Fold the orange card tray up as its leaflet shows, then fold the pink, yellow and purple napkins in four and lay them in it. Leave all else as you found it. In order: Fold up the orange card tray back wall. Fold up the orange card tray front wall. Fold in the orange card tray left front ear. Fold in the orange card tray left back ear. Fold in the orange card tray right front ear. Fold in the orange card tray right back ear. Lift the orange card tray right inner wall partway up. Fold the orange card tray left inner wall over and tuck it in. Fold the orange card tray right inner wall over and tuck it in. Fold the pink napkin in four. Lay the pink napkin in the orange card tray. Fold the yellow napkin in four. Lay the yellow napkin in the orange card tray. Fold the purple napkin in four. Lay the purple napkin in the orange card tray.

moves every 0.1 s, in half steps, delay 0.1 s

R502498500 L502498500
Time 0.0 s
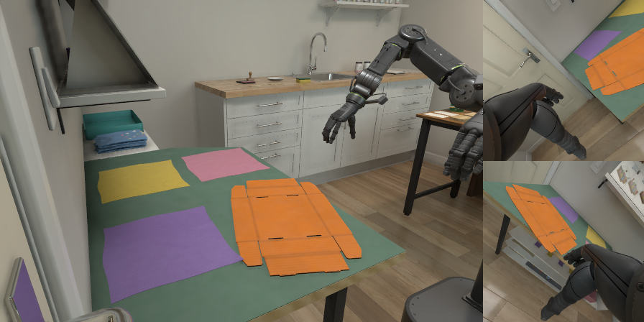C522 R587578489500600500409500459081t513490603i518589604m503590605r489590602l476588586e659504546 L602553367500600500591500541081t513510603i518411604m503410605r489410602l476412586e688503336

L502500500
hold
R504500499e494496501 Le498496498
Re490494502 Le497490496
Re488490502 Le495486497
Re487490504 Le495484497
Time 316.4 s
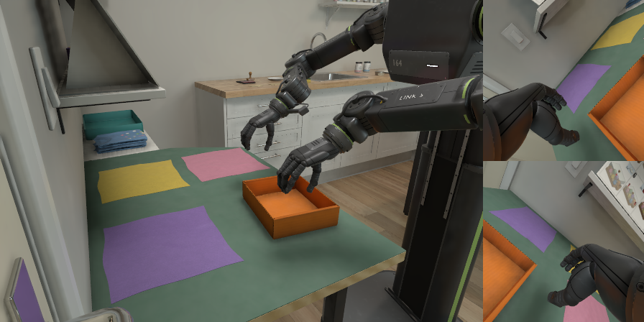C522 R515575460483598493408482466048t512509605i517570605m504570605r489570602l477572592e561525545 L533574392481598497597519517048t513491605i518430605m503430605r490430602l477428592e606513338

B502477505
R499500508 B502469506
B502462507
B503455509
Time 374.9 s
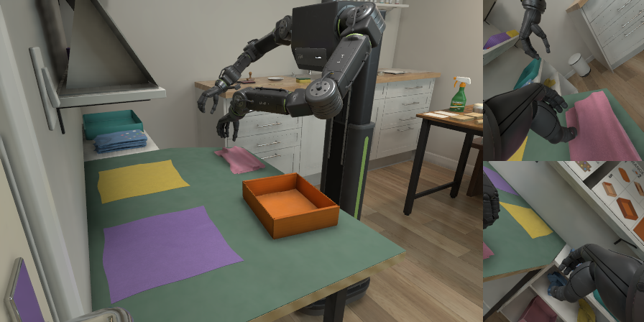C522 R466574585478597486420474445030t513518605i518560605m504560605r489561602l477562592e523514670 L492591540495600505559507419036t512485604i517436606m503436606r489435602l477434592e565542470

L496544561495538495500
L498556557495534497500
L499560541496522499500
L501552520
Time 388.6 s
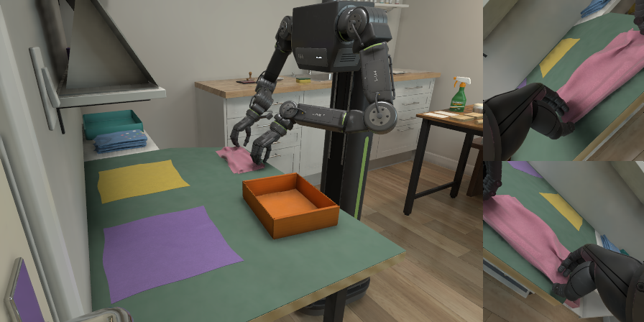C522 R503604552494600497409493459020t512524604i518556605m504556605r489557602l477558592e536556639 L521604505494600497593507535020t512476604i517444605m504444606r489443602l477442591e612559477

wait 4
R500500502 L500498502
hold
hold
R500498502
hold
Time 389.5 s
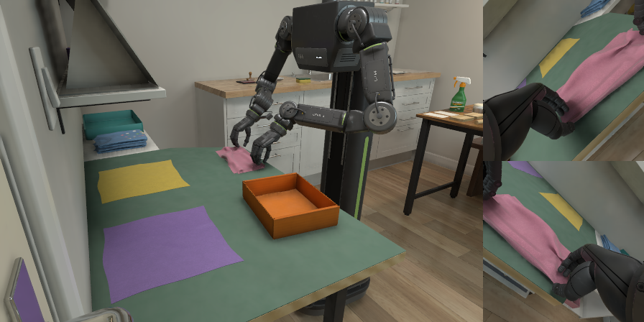C522 R503604553494600497409493459020t512524604i518556605m504556605r489557602l477558592e536555639 L521604506494600497594507535020t512476604i517444605m504444606r489443602l477442591e612559477

hold
R502500500 L502502502
R502508500 L502510502
R502514500 L502518502
R502508502 L502518502
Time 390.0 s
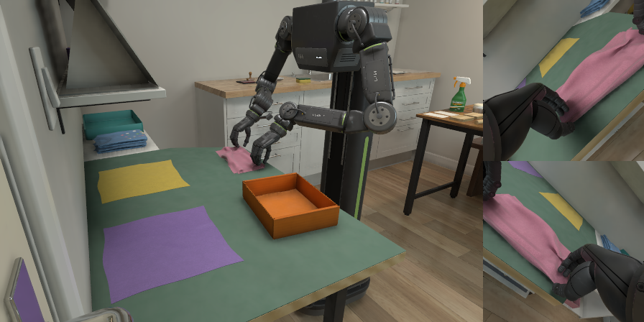C522 R503605553494600497409493459020t512524604i518556605m504556605r489557602l477558592e536555639 L521605506494600497594507535020t512476604i517444605m504444606r489443602l477442591e612559478

R502500502 L502512500
L502508500
R500500500 L502506500
R500504500
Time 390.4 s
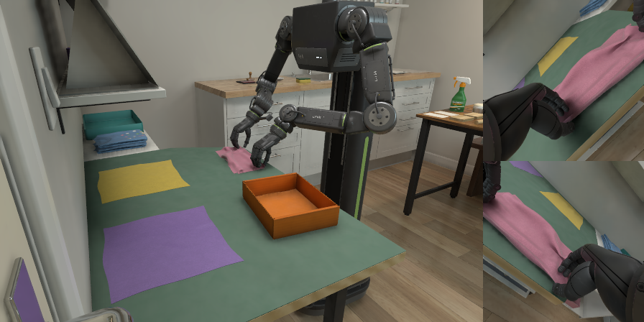C522 R503605553494600497409493459020t512524604i518556605m504556605r489557602l477558592e536556639 L521607506494600497594507535019t512476604i517444605m504444606r489443602l477442591e612559478

Lt501501500
R500504500 Lt501502500
L502504500
Lt501502501
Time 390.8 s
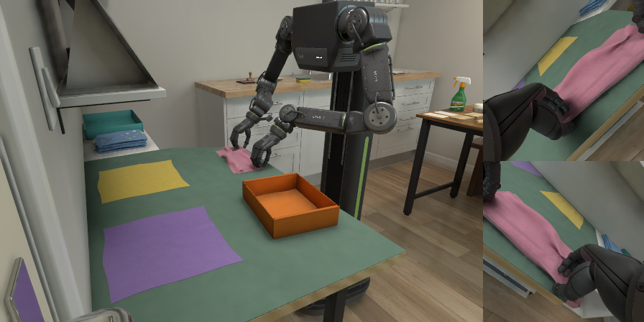C522 R503606553494600497409493459020t512524604i518556605m504556605r489557602l477558592e536556639 L521607506494600497594507535019t512476604i517444605m504444606r489443602l477442591e612559478

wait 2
Rt500504500i500496500m500495500r500494500l500494500 Lt501497501i500505500m500506500r500504500l500505500
Lt500496500
Rt500504500i500495500m500495500r500494500l500494500 Lt500496500i500505500m500506500r500505500l500505500
Rt500504500i500495500m500494500r500494500l500494499 Lt500494500i500506500m500506500r500505500l500505500
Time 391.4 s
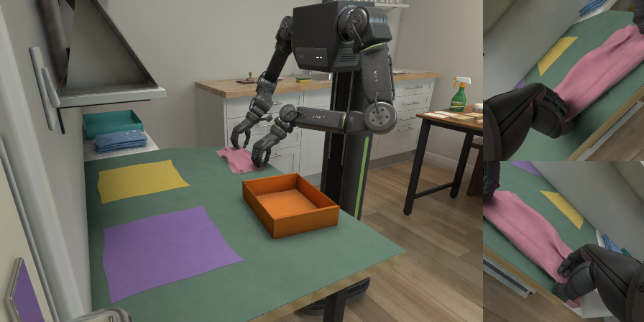C522 R503606553494600497409493459014t512526604i518553605m504553606r489553603l477554592e536556639 L521607506494600497594507535015t512475605i517448605m504448606r489446602l477445592e612559478

R500502500i500495500m500495500r500494500l500494500 L500504498i500505500m500506500r500505500l500505500
Rt500503500i500495500m500494500r500494500l500494500 Lt501494500i500506500m500506500r500505500l500505500
Rt500504500i500495500m500494499r500494499l500495500 L500504498t501492499i500506499m500506499r500505500l500505500
R500502500t500504500i500495500m500494499r500494500l500494500 Lt501490499i500506499m500506499r500505500l500505500
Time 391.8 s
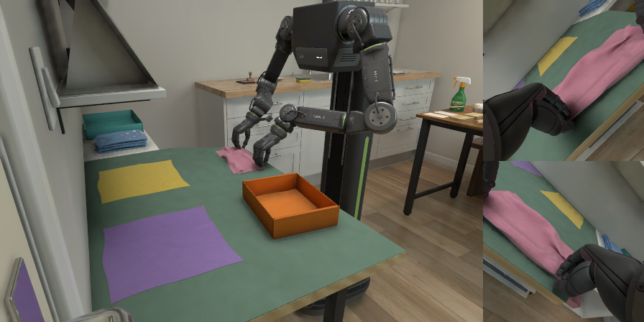C522 R503606553494600497409493459005t512530604i518548605m504547606r489546603l477547592e536556639 L521607506494600498594507535007t512474606i517454606m504455606r489452602l477451592e612559478

R500504500t500504500i500495500m500495500r500494500l500495500 L500504498t501490499i500505499m500506500r500505500l500505500
Rt500505500i500494499m500495500 Lt501489499i500504499m500504500r500505500l500505500
Rt500507500i500494499 Lt501488498r500505500l500505500
Rt501508499 Lt501485496m500503498
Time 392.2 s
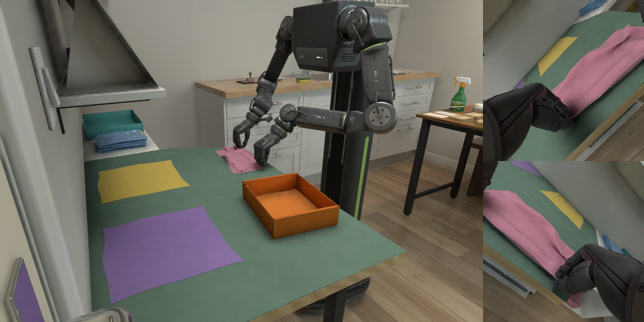C522 R503607553494600497409493459000t512531605i518543606m504541606r489539603l476541592e536556639 L521606506494600498594507535000t512472607i517458605m503460606r489458602l477457592e612559478

R500504498t501510499 L500504498t503473490i499509496m501506496
Rt501512496i499497499m500498499 Lt504463482i498515493m501510495
Rt503523490i498491496m500494497 Lt505460479i498518491m501511494
Rt505536482i497483492m501490495
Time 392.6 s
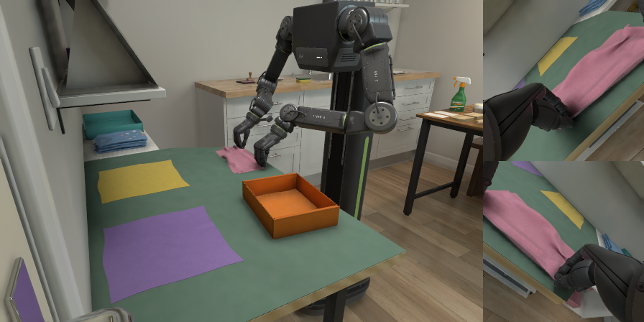C522 R503607553494600497409493459000t511533606i518541605m504539606r489538602l477540592e536556639 L522607506494600497594507535000t512470606i518458605m504460606r489461602l477460592e612559478

R498502500t506536481i498481490m501490494 L498504498
R498502500t506533482 L498504498
L497504496
R498502498 L495504497
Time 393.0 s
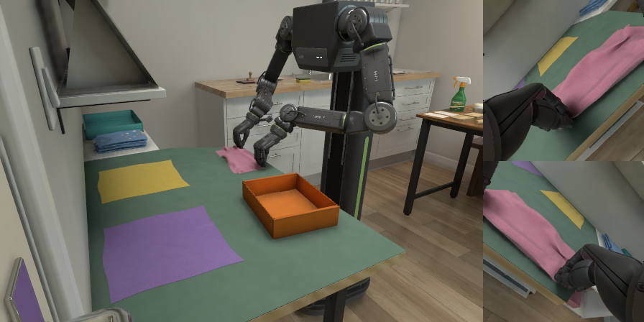C522 R503607553494600497409493459000t511540604i518539605m504539605r489538602l477540592e536556639 L521607506494600497594507535000t512470606i518459605m503461606r489461602l477461592e612559478

R495502497
L495504497
hold
L497504496
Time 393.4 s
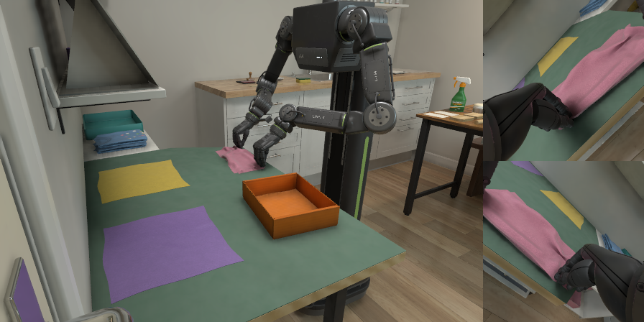C522 R503607553494600497409493459000t511540604i518539605m504539605r489538602l477540592e536556639 L521607506494600497594507535000t512470606i518459605m503461606r489461602l477461592e612559478

hold
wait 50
R500494500
R500488500t505524487i498488494m500494496r500503500l500502500
R502486500t503506496i500500499m499504499r499509501l499508501
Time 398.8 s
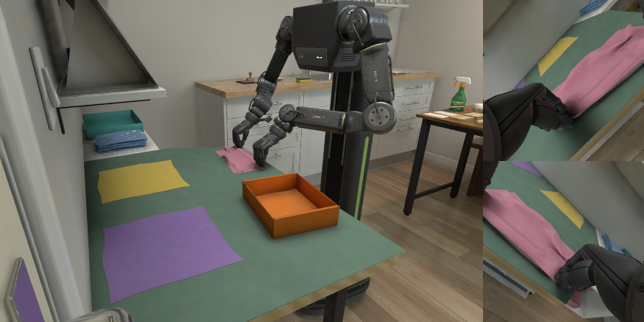C522 R502606553494600497409493459000t511540604i518539605m504539606r489538602l477540592e536556639 L521607506494600497594507535000t512470606i518459605m503461606r489461602l477461592e612559478

R504490501t502488500i501512501m499511500r499515500l499515500
Rt501483501i500511500m500513500r499517501l500515500
Rt501483502i500512501m500510501r501510500l501510499
Ri499508500m500507500r501505499l501505499
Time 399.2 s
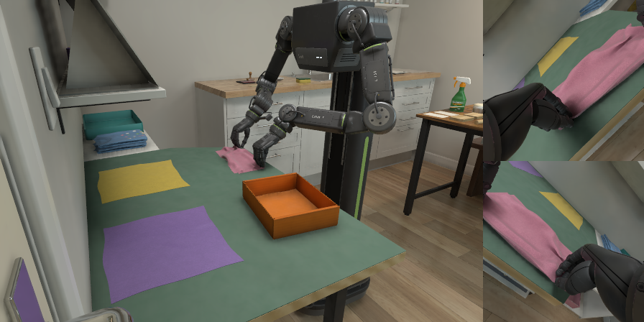C522 R503605553494600497409493459007t513530604i519550605m503551605r488554603l476555592e536556639 L521607506494600497594507535000t512470606i518459605m503461606r489461602l477461592e611559478

Rm500504500
Rt500498500l500501500
hold
hold
hold
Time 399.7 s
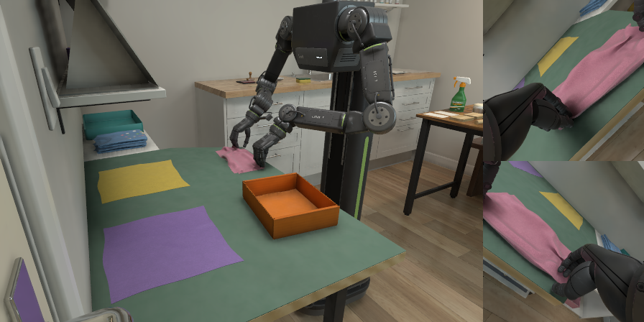C522 R503605553494600497409493459020t513523605i518556605m503556605r489556602l477558592e536556639 L521607506494600497594507535000t512470606i518459605m503461606r489461602l477461592e611559478

hold
hold
hold
R500500498
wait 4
R495506497
R489510494
R489516494
R493518497
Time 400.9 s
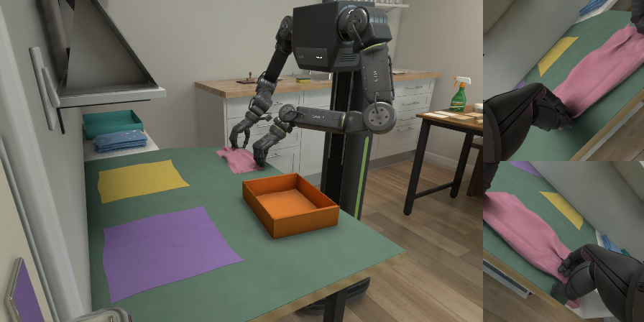C522 R502606552494600497409493459020t513523605i518555605m503556605r489556602l477558592e536556638 L521607506494600497594507535000t512470606i518459605m503461606r489461602l477461592e611559478

R498510500
R500504502
hold
hold
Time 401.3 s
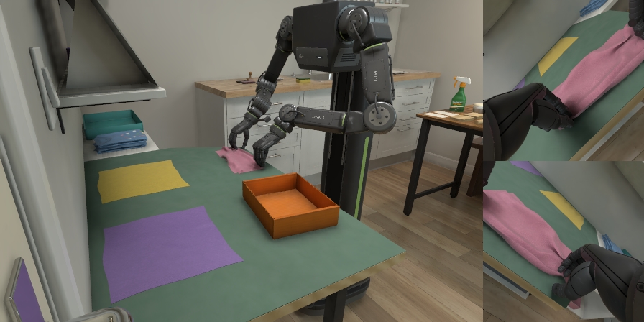C522 R501607552494600497409493459020t512523605i518555605m503556605r489556602l477558592e536556638 L521607506494600497594507535000t512470606i518459605m503461606r489461602l477461592e611559478

hold
Ri500501501
R500506500
hold
Ri499502500
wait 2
Rt500505500i500495500m500495500r500496500l500495500
hold
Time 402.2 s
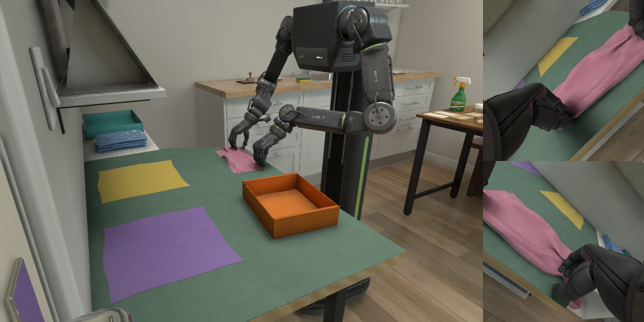C522 R501607552494600497409493459020t512523605i517556605m503556605r489556602l477558592e536556638 L521607506494600497594507535000t512470606i518459605m503461606r489461602l477461592e611559478

R500504500t500506500i500495500m500495500r500496500l500495500
Rt500507500i500494500m500495500r500495500l500495500
Rt500507499i500494500m500495500l500495500
Rt500509499i500494500m500495500r500495500l500495500
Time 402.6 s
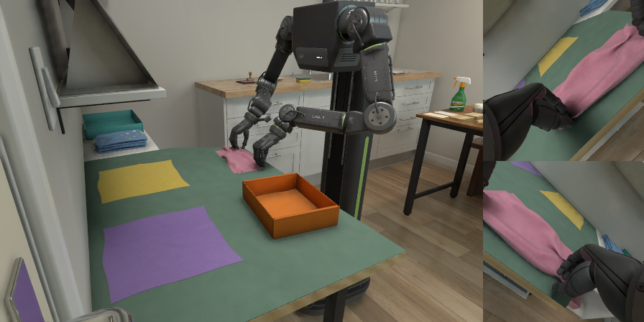C522 R502606552494600497409493459012t512524606i517549606m503549606r489551602l477551592e536556638 L521607506494600497594507535000t512470606i518459605m503461606r489461602l477461592e611559478

Rt500510499i500494500m500494500r500495500l500494500
Ri500494499m500494500r500495500l500495500
Rt501511499i500494499m500494500r500495500l500494500
R496504501t501513498i500495498m500494499r500495500l500495500
